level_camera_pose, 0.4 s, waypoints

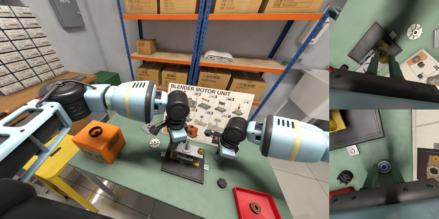R 264 523 263, 0 100 0, 30 1 96, 31. L 38 415 269, -1 100 0, -26 0 97, 24. Base. Head 12 40. Camera 1343, 0 64 77, 100 0 0
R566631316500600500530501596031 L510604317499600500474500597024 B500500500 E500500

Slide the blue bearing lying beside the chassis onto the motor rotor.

R566631316500600500530501596000 L510604318499600500447500585039
